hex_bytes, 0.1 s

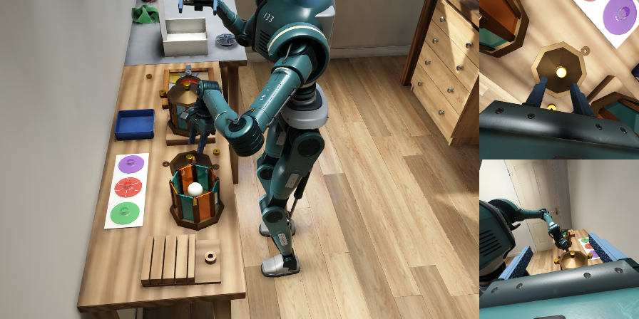R -146 645 1457, 3 7 -100, -100 -8 -3, 110. L -145 949 1075, -24 96 -16, -57 -1 82, 46. Base. Camera 1033, 0 69 73, 100 0 0

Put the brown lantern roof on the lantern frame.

80080080080080080000082B800809800800800949800800800
